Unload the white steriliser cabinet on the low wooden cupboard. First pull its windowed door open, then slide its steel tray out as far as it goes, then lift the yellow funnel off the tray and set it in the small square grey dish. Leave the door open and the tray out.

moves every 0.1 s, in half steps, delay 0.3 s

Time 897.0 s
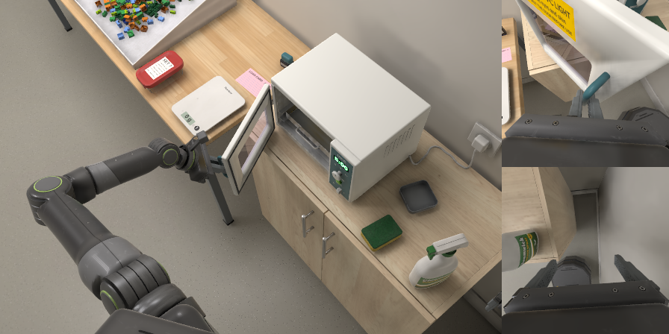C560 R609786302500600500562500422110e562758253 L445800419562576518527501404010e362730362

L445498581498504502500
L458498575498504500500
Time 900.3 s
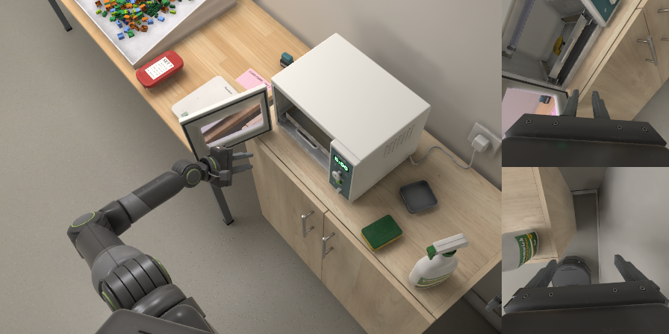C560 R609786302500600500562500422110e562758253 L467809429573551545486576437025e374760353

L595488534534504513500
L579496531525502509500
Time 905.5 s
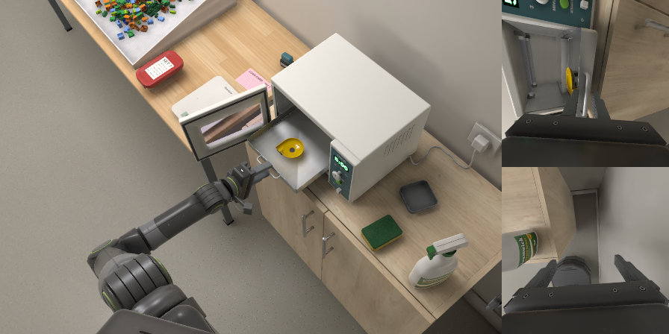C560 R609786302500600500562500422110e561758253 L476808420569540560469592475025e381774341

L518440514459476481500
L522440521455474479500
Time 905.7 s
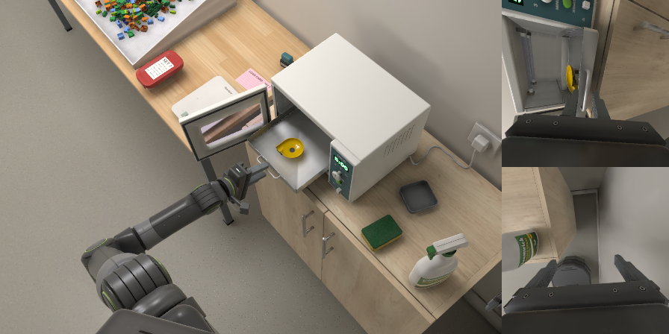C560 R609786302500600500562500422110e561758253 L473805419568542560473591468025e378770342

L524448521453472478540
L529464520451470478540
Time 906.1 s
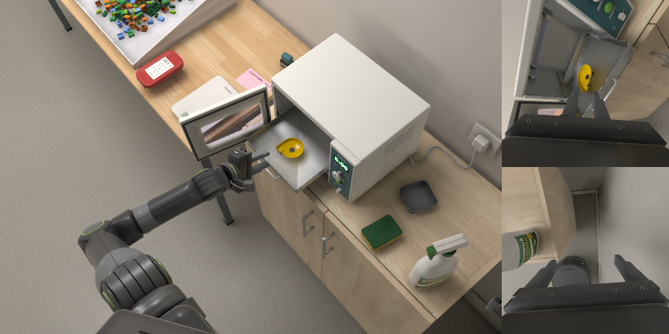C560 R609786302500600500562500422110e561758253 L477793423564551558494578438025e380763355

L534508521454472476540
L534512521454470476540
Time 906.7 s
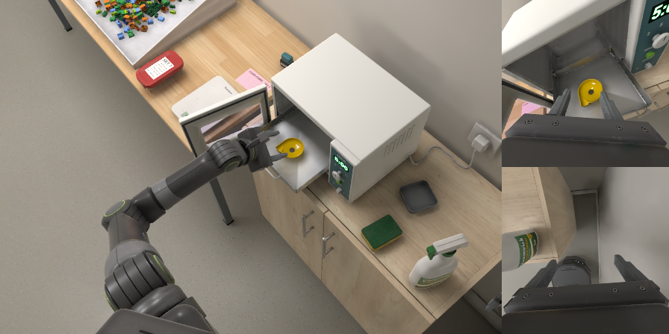C560 R609786302500600500562500422110e561758253 L488792431561563548537530412066e396766363

L513504507483488492500
L506500501491494496500
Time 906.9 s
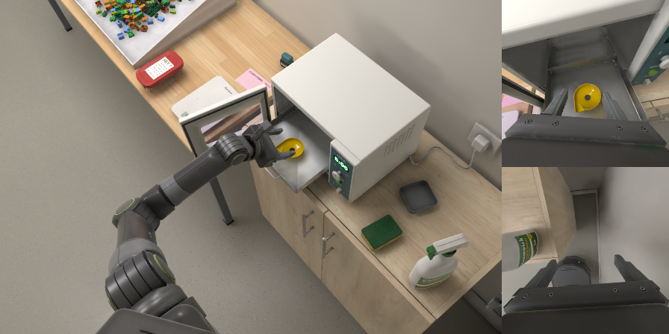C560 R609786302500600500562500422110e561758253 L492794433562565544548513413074e400766365

hold
hold
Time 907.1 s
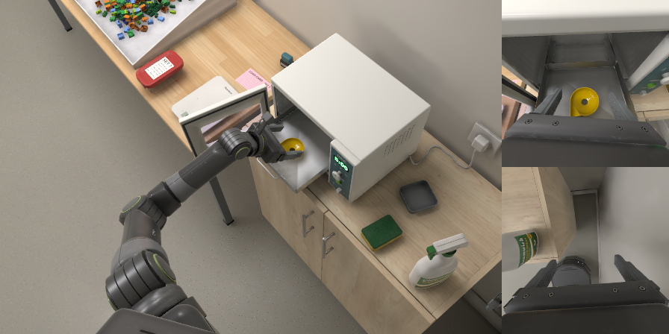C560 R609786302500600500562500422110e561758253 L494795434563566542552505415092e402766366

L498502500
L498510500
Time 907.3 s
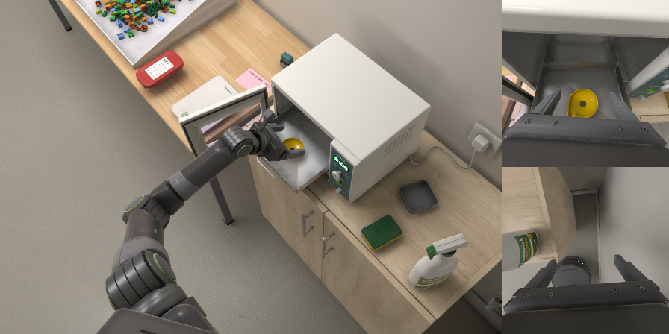C560 R609786302500600500562500422110e561758253 L495795435563566540554500416092e403767366

L500518498
L502526500
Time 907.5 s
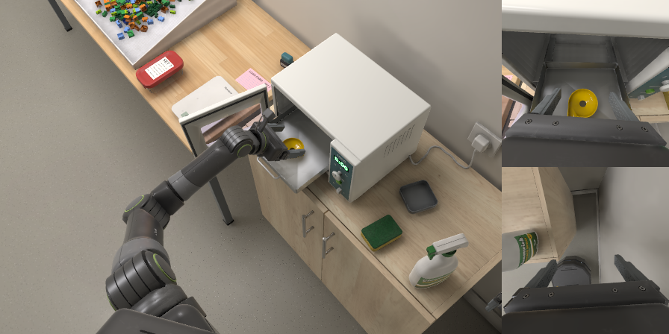C560 R609786302500600500562500422110e561758253 L494795435563566540554500416092e403767366

L502530500502498500500
L502528500
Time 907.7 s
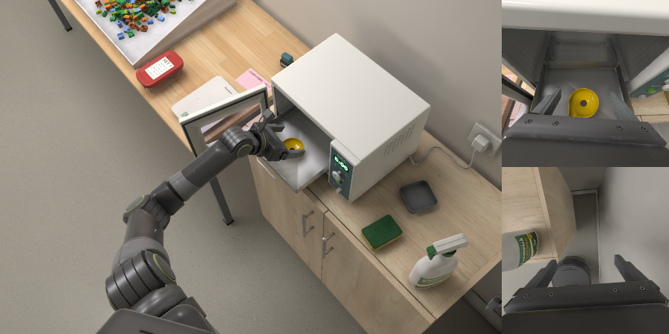C560 R609786302500600500562500422110e561758253 L494796435563566540554500416092e403767366

L500520500
L500512498
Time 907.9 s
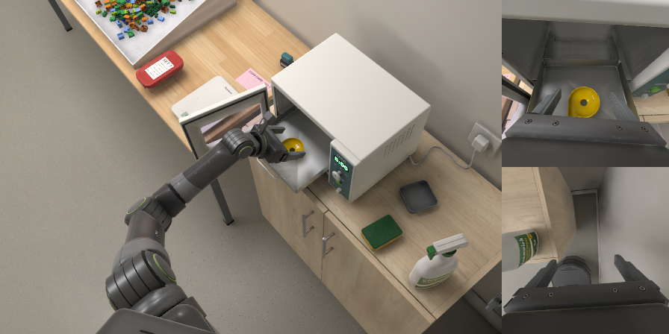C560 R609786302500600500562500422110e561758253 L495800436563566541554500416092e405769364

hold
hold
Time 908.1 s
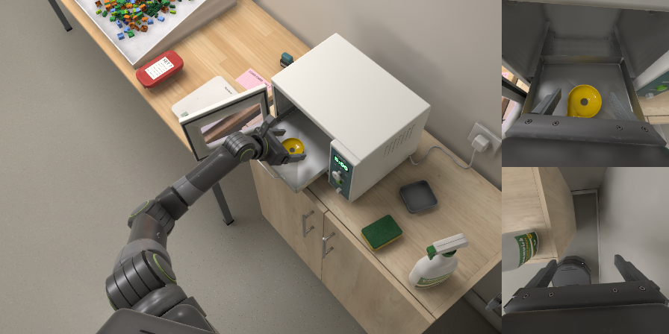C560 R609786302500600500562500422110e561758253 L495804436563566541555501416092e406770363

L498496498500500500475
hold
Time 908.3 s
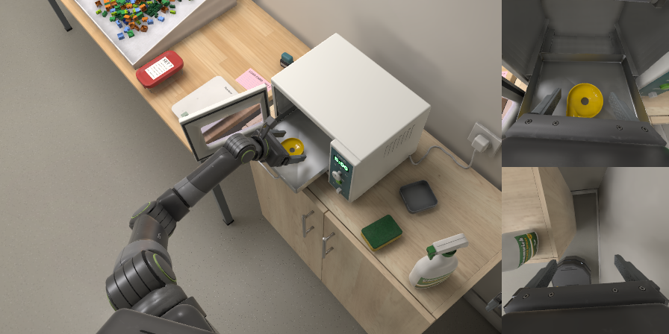C560 R609786302500600500562500422110e561758253 L495805436563566541555501416092e406771363

hold
hold
hold
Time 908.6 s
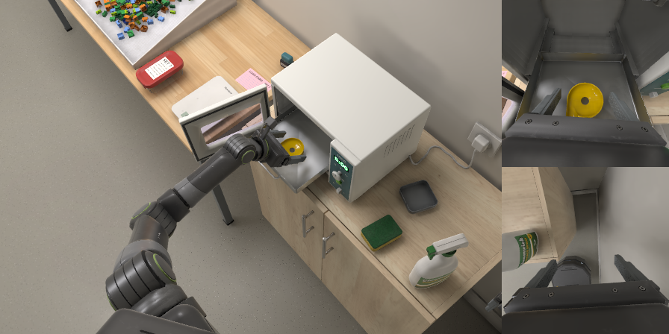C560 R609786302500600500562500422110e561758253 L495805436563566541555500416092e406771363

hold
hold
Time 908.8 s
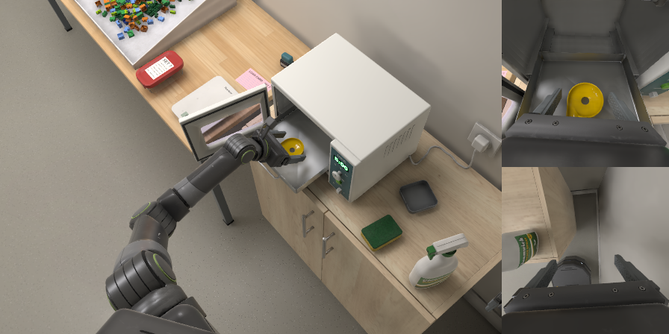C560 R609786302500600500562500422110e561758253 L495805436563566541555500416082e406771363

L501486496500500498496
L502474492500498498500
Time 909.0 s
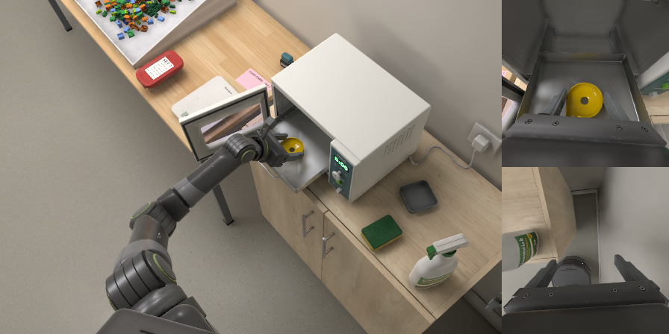C560 R609786302500600500562500422110e561758253 L495805436563566541555500416070e406771363

L502464480500496500500
L504456470500496500500
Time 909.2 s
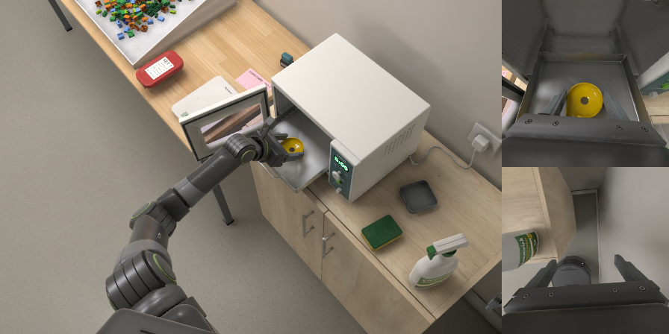C560 R609786302500600500562500422110e561758253 L495804436563566541555500416069e406770363

L504460470500496500500
L503472474500496500500
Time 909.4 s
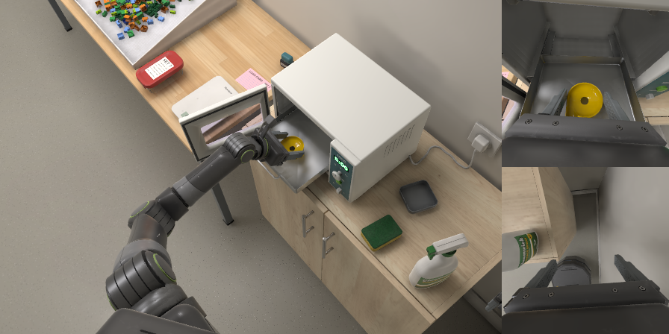C560 R609786302500600500562500422110e561758253 L495801435563566542556500417069e406770364

L501486484
hold
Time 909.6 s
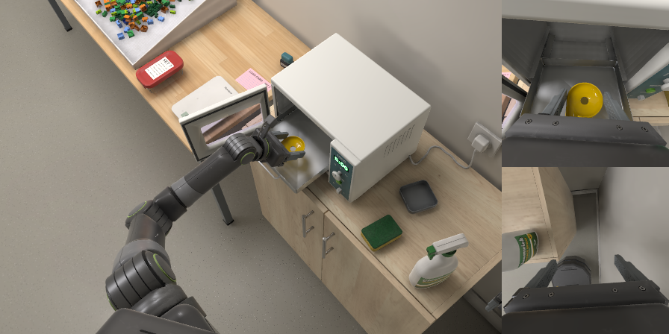C560 R609786302500600500562500422110e561758253 L496796431562566543557500418069e404769363

L501498496
hold
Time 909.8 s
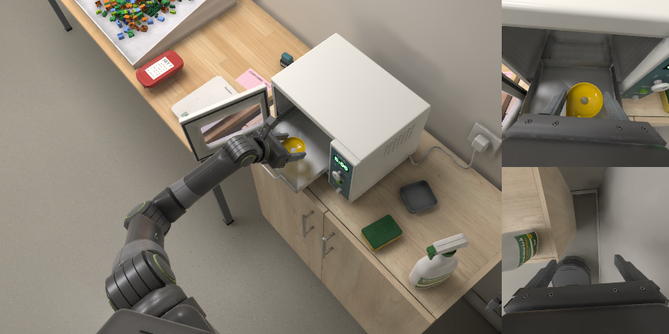C560 R609786302500600500562500422110e561758253 L496794429561566544558500419069e403770363

L501496494
L504496482500502502500
L509496467500504502500
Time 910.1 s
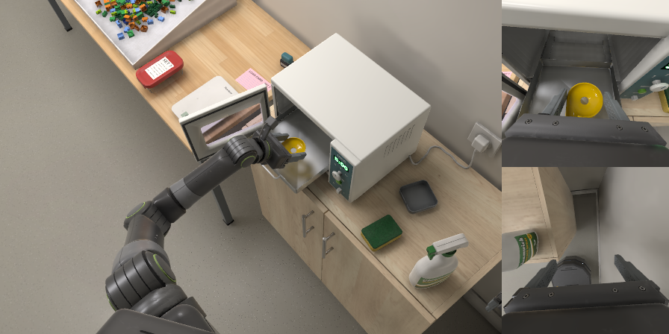C560 R609786302500600500562500422110e561758253 L496794429561566544558500419069e403770363

L518492442500506500500
L525492419500508500500
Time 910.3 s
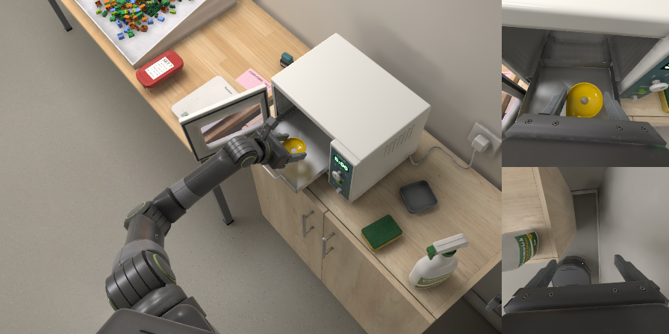C560 R609786302500600500562500422110e561758253 L496794429561566544558500419069e403770363

L530490402500512500500
L536490393500512500500
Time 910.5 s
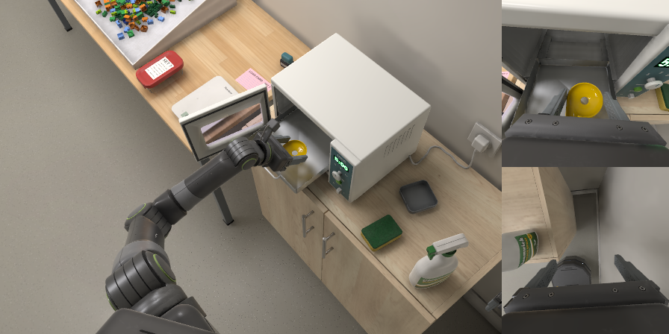C560 R609786302500600500562500422110e561758253 L498794424562566542556500417069e404772360

L544494397500512500500
L552498405500512500500
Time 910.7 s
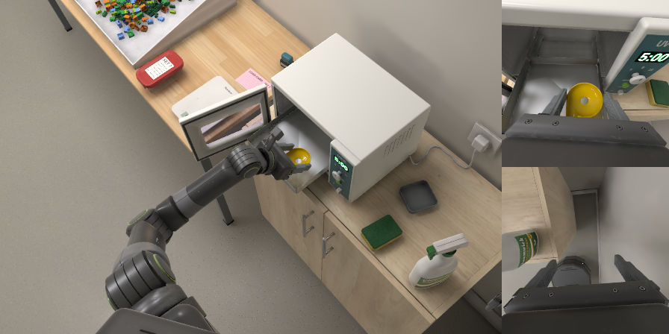C560 R609786302500600500562500422110e561758253 L500793418563566541555500416069e404774358

L566506416500512500500
L578514428500510500500
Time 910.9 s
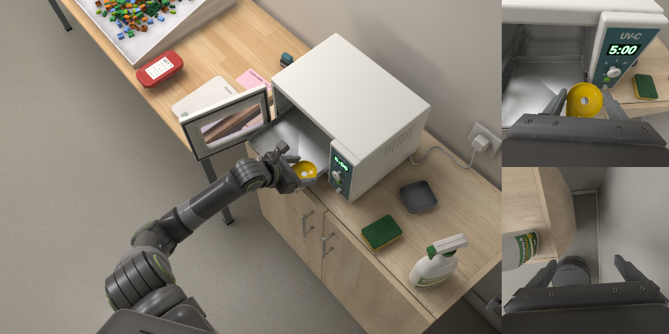C560 R609786302500600500562500422110e561758253 L505792403565566538550501413069e410782348

L588520438500510500500
L595522444500510500500
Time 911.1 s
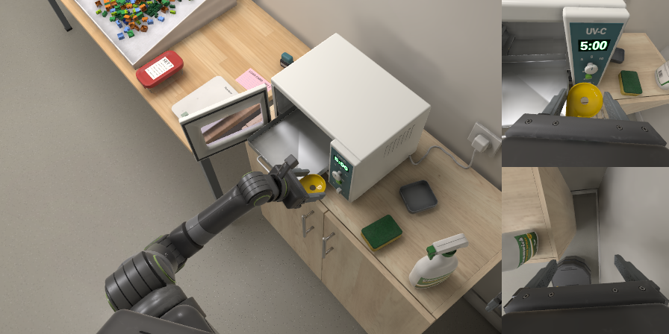C560 R609786302500600500562500422110e561758253 L512793393566566535546501411069e419787340

L596524459500506500500
L595522477500504500500
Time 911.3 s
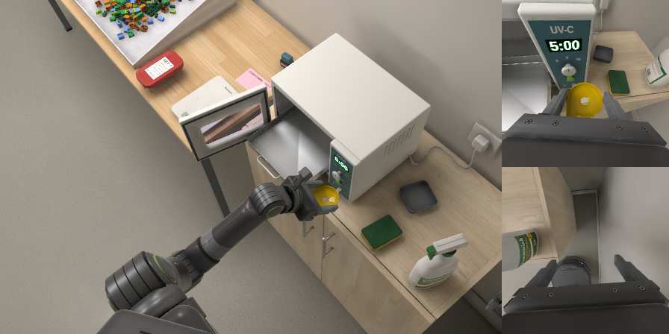C560 R609786302500600500562500422110e561758253 L521795386568566532542501409069e431791332

L594520499
L596518520
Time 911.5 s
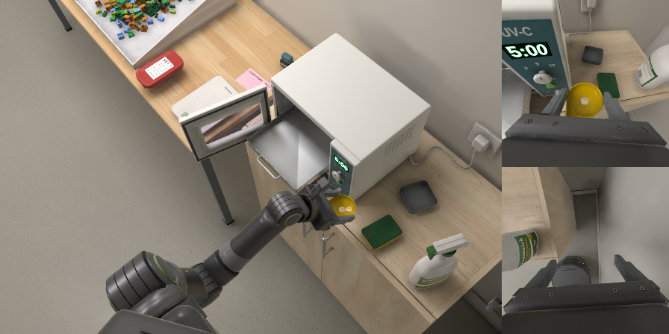C560 R609786302500600500562500422110e561758253 L532798380569566530539501408069e442791325

L596516538
L594516548500496500500
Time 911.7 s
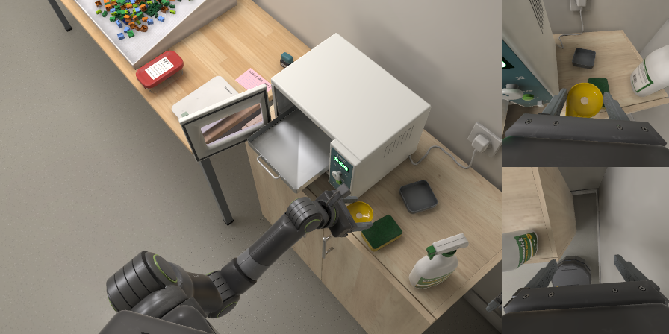C560 R609786301500600500562500422110e561758253 L543800379569567529538501408069e451789325

L589514553
L583514552500494498500
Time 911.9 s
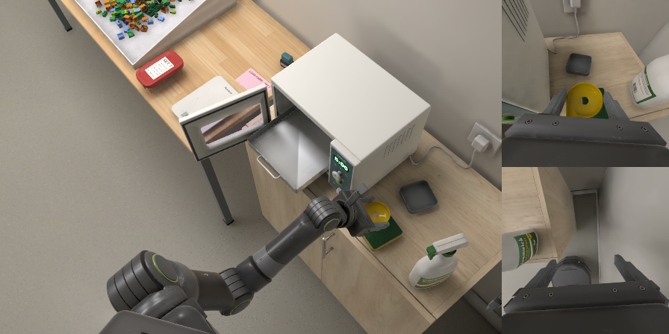C560 R609786301500600500562500422110e561758253 L552802381569567529538501407069e455787326

L572512549500492498500
L556510544500492500500
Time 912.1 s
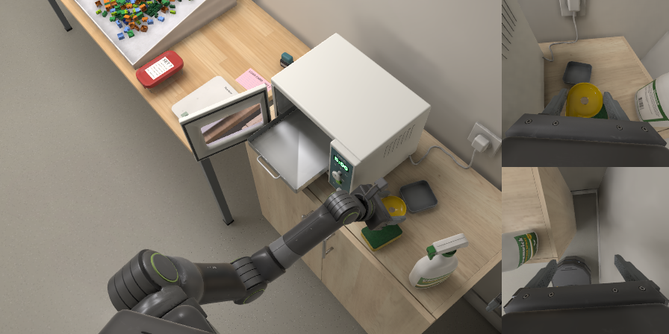C560 R609786302500600500562500422110e561758253 L566805387568567529539501408069e468779335

L536506536500494500500
L517502526500494498500
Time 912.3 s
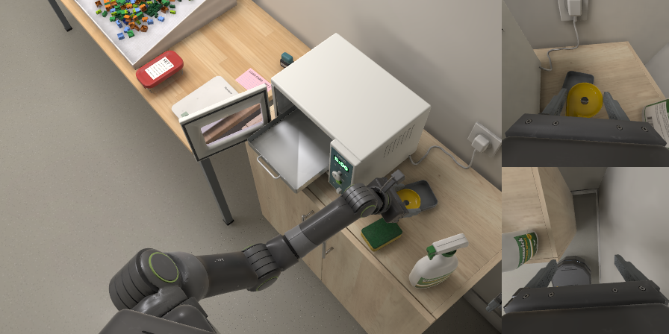C560 R609786302500600500562500422110e561758253 L573806391568567530540501408069e472776337

L503498515
hold
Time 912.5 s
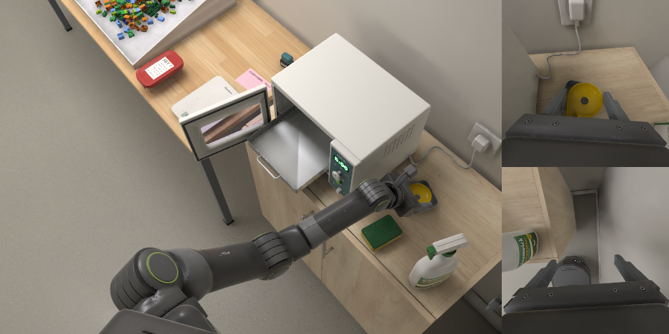C560 R609786302500600500562500422110e561758252 L582808397567567532543501410069e481766343

L494496501500500500500
hold
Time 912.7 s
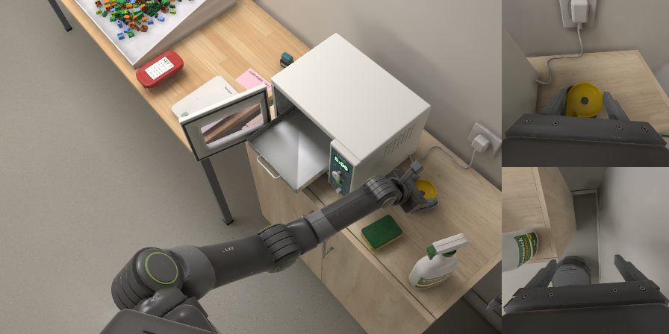C560 R609786302500600500562500422110e561758252 L584809399567566533544501410069e483764344

L496500499
L498506502
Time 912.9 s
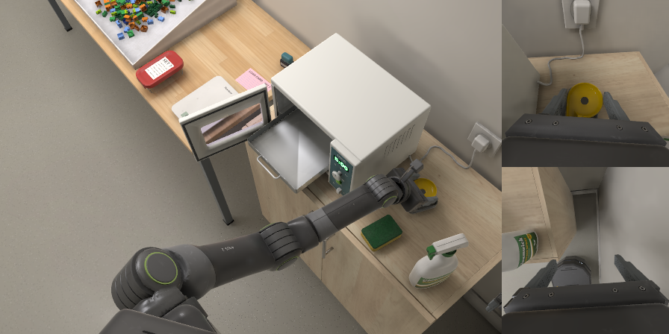C560 R609786302500600500562500422110e561758252 L583809400567566534544501410069e483764344

L497510504
L497518504498500500500
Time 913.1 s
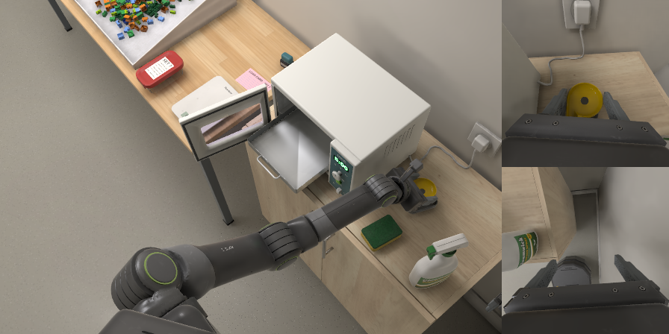C560 R609786302500600500562500422110e561758252 L583809400567566534544501410069e483764344

L497526504
L495528503
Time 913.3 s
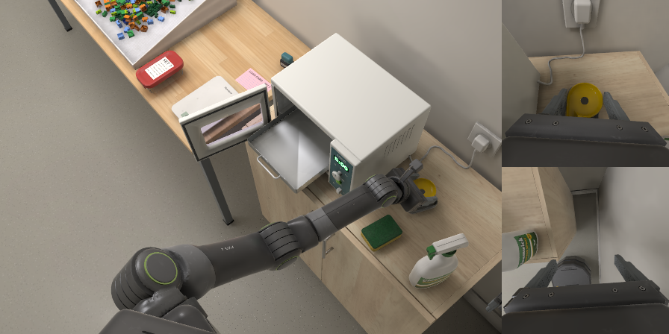C560 R609786302500600500562500422110e561758252 L583810400567566534544501410069e483764345

L496526499
L496516497
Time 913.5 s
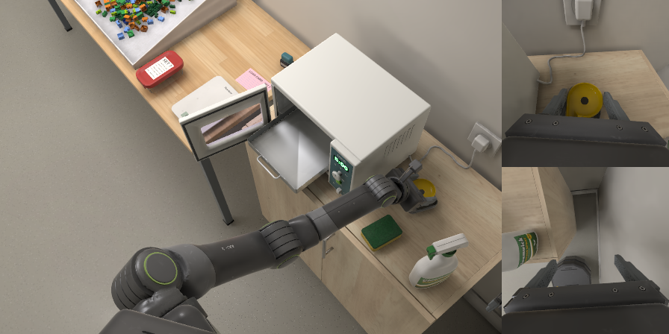C560 R609786302500600500562500422110e561758252 L583812401567566533544500410069e484763345

L495510495
hold
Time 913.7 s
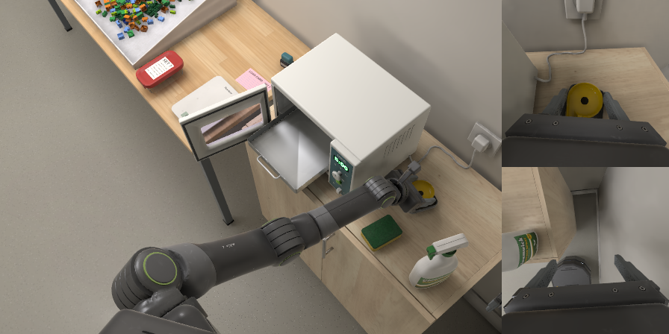C560 R609786302500600500562500422110e561758252 L583816401567566533544500410069e486760346

hold
L495496497
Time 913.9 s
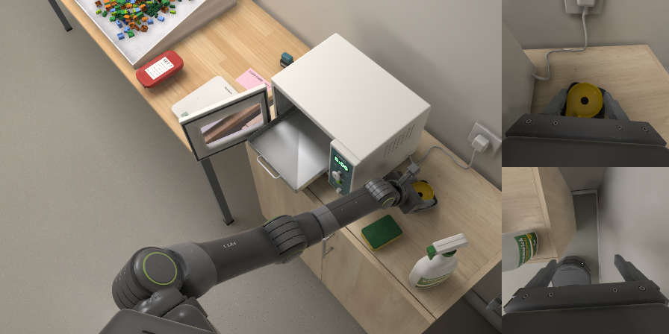C560 R609786302500600500562500422110e561758252 L584818401567567533544500410069e486760347

hold
hold
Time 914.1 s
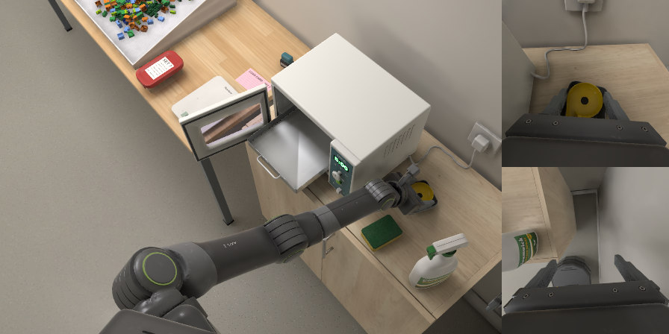C560 R609786302500600500562500422110e561758252 L584819401567567533544500410069e486759347

hold
hold
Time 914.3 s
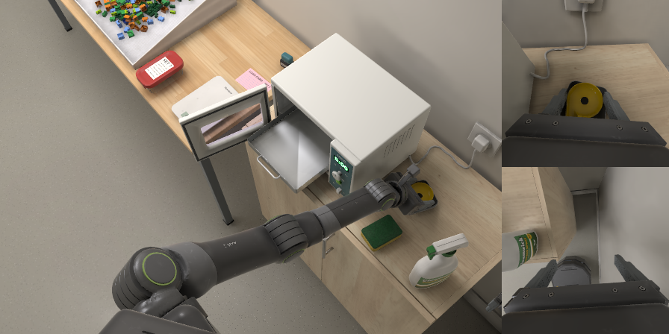C560 R609786302500600500562500422110e561758252 L584819401567566533544500410069e487759347

L493496496
L491494496
L491494496
hold
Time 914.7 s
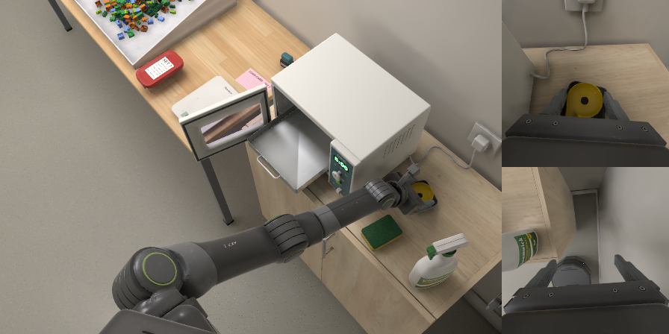C560 R609786302500600500562500422110e561758252 L584819401567566533544500410069e486759347

hold
L495496497500500500512
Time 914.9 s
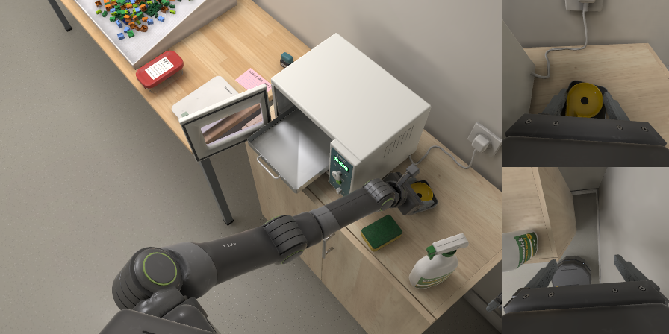C560 R609786302500600500562500422110e561758252 L583819401567567533544500410069e486760346

hold
hold
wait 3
